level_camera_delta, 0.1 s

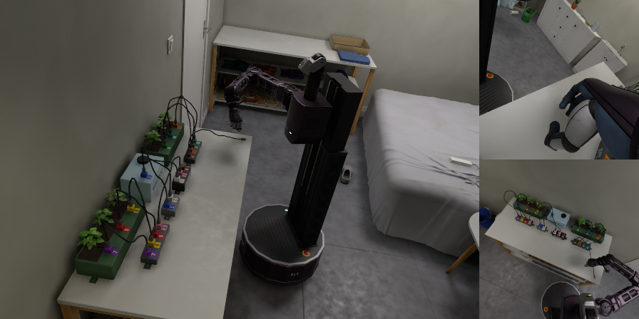R 101 953 1657, 5 100 1, 28 -1 -96, 13, tips 14 21 90, 14 58 91, 6 37 62, -9 34 56, -18 33 49. Base. Camera 1075, 7 57 82, 99 -12 0

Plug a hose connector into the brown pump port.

R500500498500500500501t500500500i500500500m500500500r500500500l500500500 B492465503
